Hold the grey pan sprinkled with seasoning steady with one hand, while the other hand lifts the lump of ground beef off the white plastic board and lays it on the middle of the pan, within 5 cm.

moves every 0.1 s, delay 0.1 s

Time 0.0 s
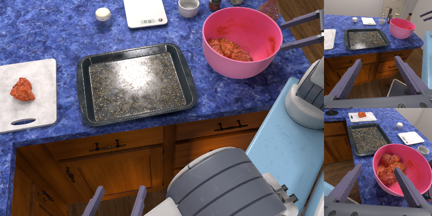C557 R590665417421559519521497598080e609571370 L481659299516545588597477494080e517579268

hold
R495500502500499499500 L496500504500499500500
R488501505500498498500 L490501511500496501500
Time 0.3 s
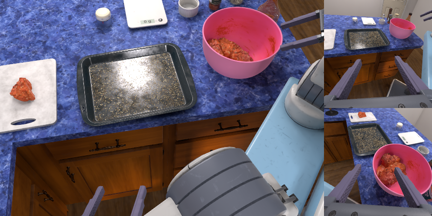C557 R590665417421559519521497598080e609571370 L481659299516545588597477494080e517579268

R476502510500496497500 L480502522500493502500
R466502514500495495496 L471503532501489504500
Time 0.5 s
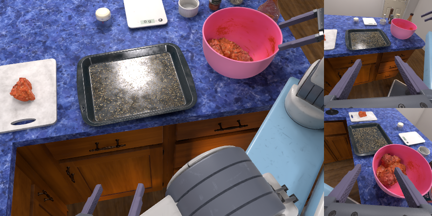C557 R588666418422560518520497598080e608571370 L480659301514545588597477496080e517579269

R455503518500493494500 L462504541501487505500
R448503522500492492494 L456505547501484505500
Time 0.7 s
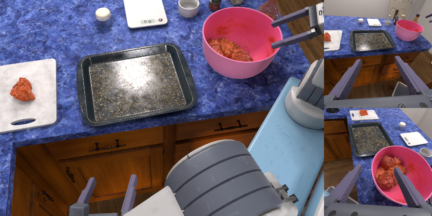C557 R582666420423562515516497599076e607571370 L475660306508545589598479501080e516579270

R443503524499492492500 L452507552501483505500
R441503526500492492496 L450509554501482505500
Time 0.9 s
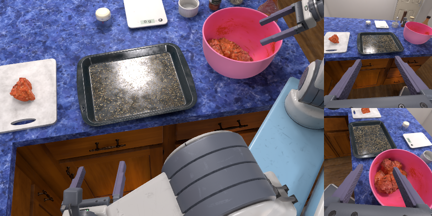C557 R574667424425566511512496599072e605571370 L468661314500545590598482509080e515579273

R439504527500492492500 L450510554501482506500
R439504527500492492496 L450511554501483506500
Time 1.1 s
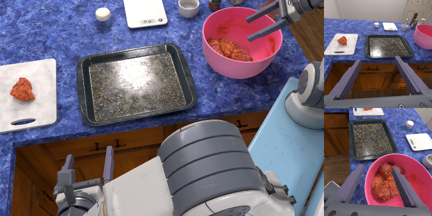C557 R564667428428569508507496600068e603571371 L460662323490544589597485518080e514579276

R439504527500492493500 L450512553501483506500
R439504528500493493497 L450514553501483505500
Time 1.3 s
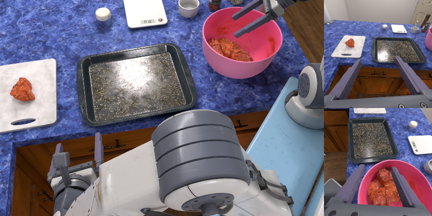C557 R555668432431573504502496600064e601571375 L452664331481543588596488527080e511580280

R439505528500493493500 L450515553501484505500
R439506528500493493496 L451516553500484505500
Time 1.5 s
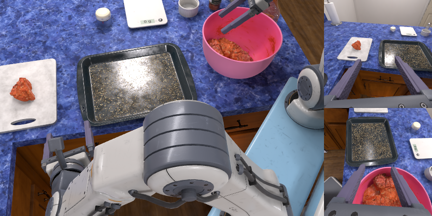C557 R545669436434575501498497600061e599572380 L444666340472542586593490535080e508581284

R439507528500493494500 L451516552500485505500
R440508528500493494496 L452517552500485505500
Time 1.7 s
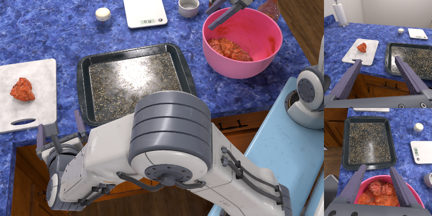C557 R535670440437578498493497600057e595574386 L436669348464541584590492543080e504584289

R440509528500493494500 L452518552501486504500
R440510528500494494497 L452519552501487504500
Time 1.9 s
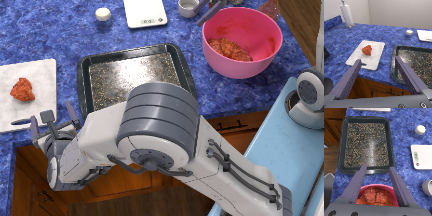C557 R526671445440580495489498599053e589577392 L428671356456540581587495550080e501587294

R440512527500494494500 L452520552501487504500
R440514526500495495500 L453521552501488504500
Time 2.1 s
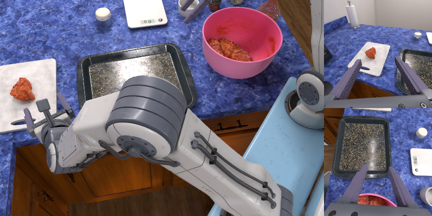C557 R516673449443582493485498599050e583580397 L420674364450538578583496555080e497591300

R440517525500495495500 L453521552501489504500
R441520523500495496500 L453522551500490504500
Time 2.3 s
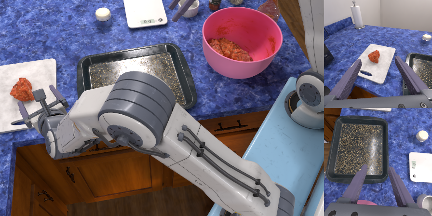C557 R507675453446584491482499598050e577585403 L413677373445537575580497561080e493596306

R445523520500496497500 L455521548500491503500
R451526516501497497500 L459520545500492502500
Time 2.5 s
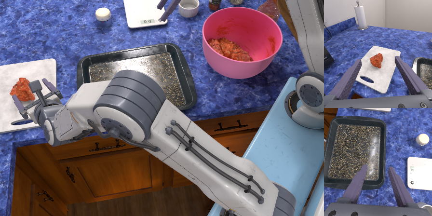C557 R497678457449585489479500598050e570592408 L405681381440536572576499565080e490602312

R460526510501498498500 L466517538501494502500
R470524506 L473514530
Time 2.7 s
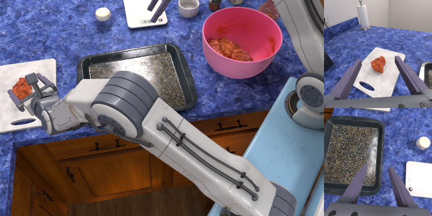C557 R490682460451586489478500597050e564599412 L399684388437535569574499568080e487609318

R481519502500499500500 L481510520
R490511501 L489505511500499501500
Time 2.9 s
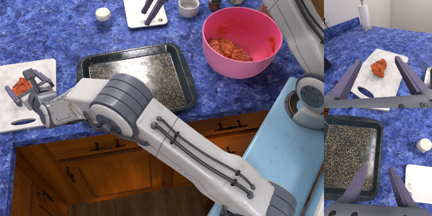C557 R485686460451587489477500597050e560604414 L394686392435535568572500569080e485615321

hold
hold
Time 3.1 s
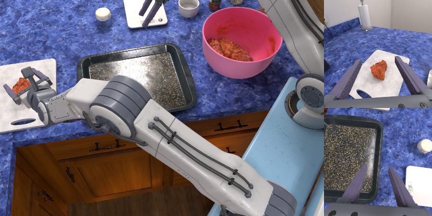C557 R483688460451587488477500597050e558606415 L393687394435534568572500569080e484618323

hold
hold
R500500500 L500501500
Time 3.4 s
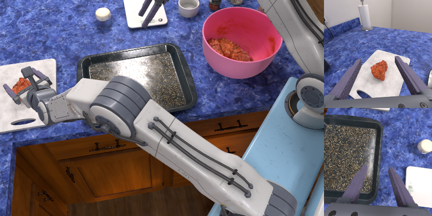C557 R483688460451586488477500597050e558607415 L393687394435534568572500569080e484619323

R500504500e500504499 L500505500e500505500
R500512500e500512499 L500513500e500513500
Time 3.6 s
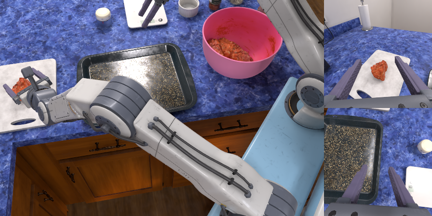C557 R483688460451586488477500597050e558607415 L393687394435534568572500569080e484619323

R500522500e500521500 L500522500e500522500
R500531500e499527500 L500530500e499529501
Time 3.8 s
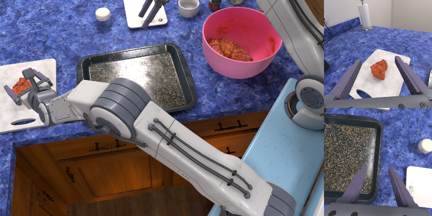C557 R483690460451586488477500597050e558608415 L393690394435534568572500569080e484620323

R500532500e499529501 L500532500e499530501
R500530500e499528500 L500530500e499529500
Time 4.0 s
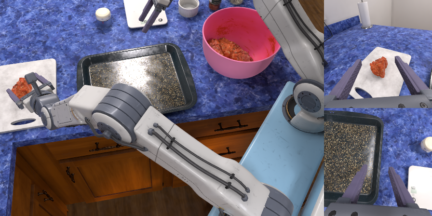C557 R483696460451586488477500597050e558612415 L393695394435534568572500569080e484625323

R500528500e500527500 L500528499e500528500
R500528500e500527500 L500528499e500528500
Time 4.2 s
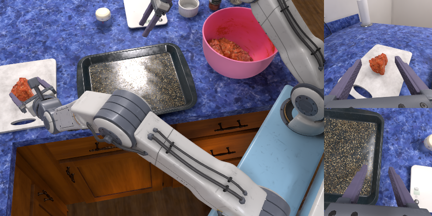C557 R483700460451586488477500597050e558617415 L393699394435534568572500569080e483629323

R500527500e500527499 L500527499e500527500
R500525500e500526499 L500525500e501526500
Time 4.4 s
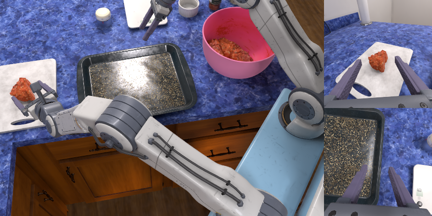C557 R483705460451586488477500597050e558621415 L393704394435534568572500569080e483634323

R500519500e501523498 L500519500e502522499
hold
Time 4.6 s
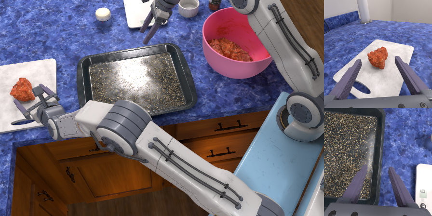C557 R483709460451586488477500597050e558626415 L393708394435534568572500569080e483638323

hold
hold
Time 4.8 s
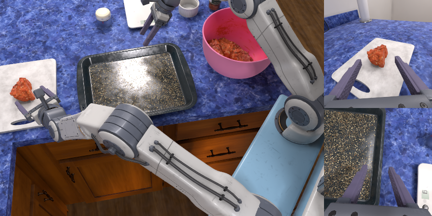C557 R483711460451586488477500597050e558629415 L393710394435534568572500569080e484641323

hold
R496508499500500500496 L498508503500499500500
R492515498500500500494 L495516507500498500500
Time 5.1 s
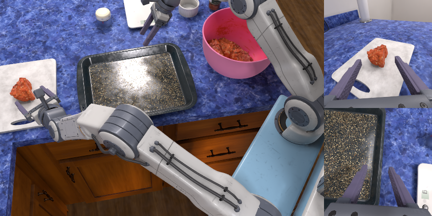C557 R483711460451586488477500597050e558629415 L393710394435534568572500569080e484641323

R487524497 L490524513500496500500
R484529496 L485527518500496500500
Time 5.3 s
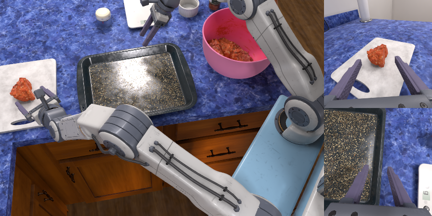C557 R482712460451586488477500597044e557630415 L392711395434534567571500570080e483643324

R484530496500500499500 L480525523
R485528496 L475521525500498500500
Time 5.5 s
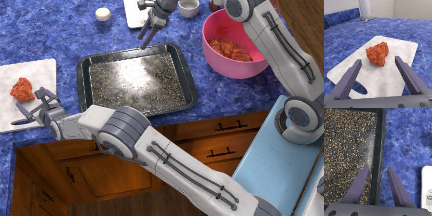C557 R480717460451586488477500597044e555633416 L390716397433534566570500572080e482648326

R488522497 L475516524
R491517498500500500460 L477513522
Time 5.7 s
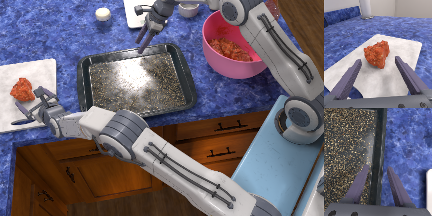C557 R477721459452587488477500597044e553637417 L386719401432534565569500572080e481656328

R494510499500500500460 L482510518
R496506499500500500461 L486507513
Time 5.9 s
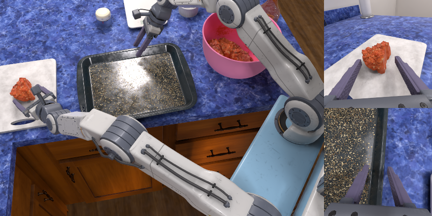C557 R476725459452587488477500597039e551639417 L382722405432534565569500573080e480664330

L491503507
hold
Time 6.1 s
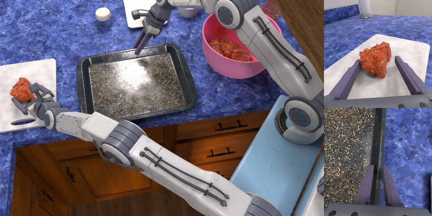C557 R475725459452587488477501597020e551640417 L380723408432534565569500573080e480671330

L497501501
R499505498 L498500501500500500463
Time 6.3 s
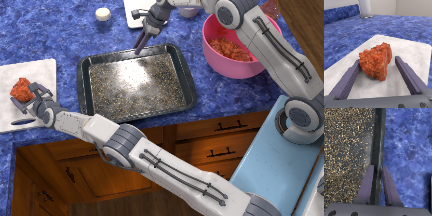C557 R475725459452587488477501597020e551640417 L379724409432534564569500573080e480675331

hold
hold
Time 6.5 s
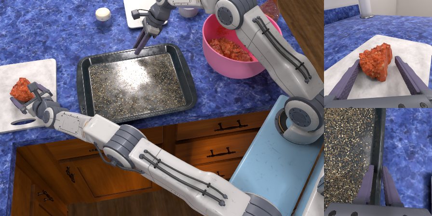C557 R475725459452587488477501597019e551640417 L379724409432534564569500573078e480675331

L500500500
hold
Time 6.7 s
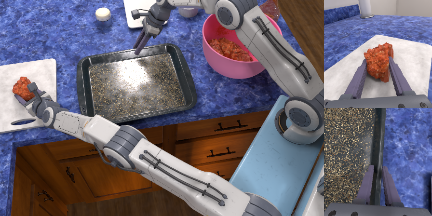C557 R475725459452587488477501597019e551640417 L378723409432534564569500573044e480676330

hold
hold
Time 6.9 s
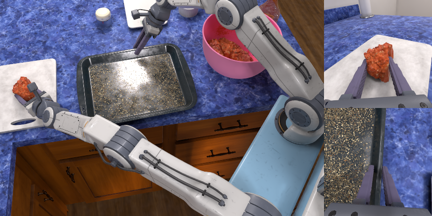C557 R475725459452587488477501597019e551640417 L379723409432534564569500573044e480676330

L500494500500501500497
L502487500499502499496
